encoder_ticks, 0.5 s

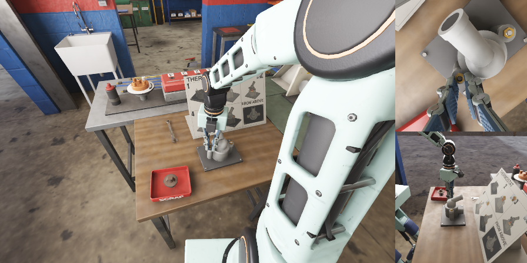R joints 10 12 23 119 -7 50 30, 417 73 960, 0 0 -100, -23 -97 0, 12. Torso joints 320. Base. Camera 1 134 1459, 71 -1 -71, -2 -100 0
2161,2188,2311,3402,1973,2614,2394,12,320,0,0,2048

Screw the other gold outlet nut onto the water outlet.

2118,2190,2265,3395,1986,2618,2666,0,320,0,0,2048
